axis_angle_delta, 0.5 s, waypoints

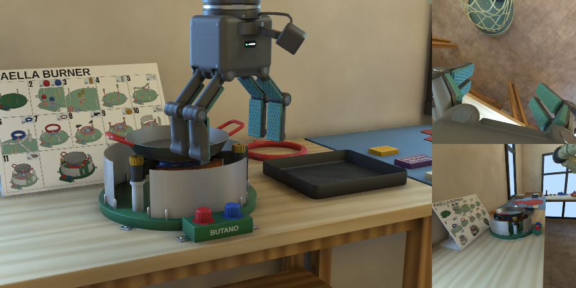R 449 297 243, 0 0 -100, 0 100 0, 112. Base. Camera -9 774 406, 69 -68 -24, -70 -71 0

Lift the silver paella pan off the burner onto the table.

base: 2.8 0.0 -1.9
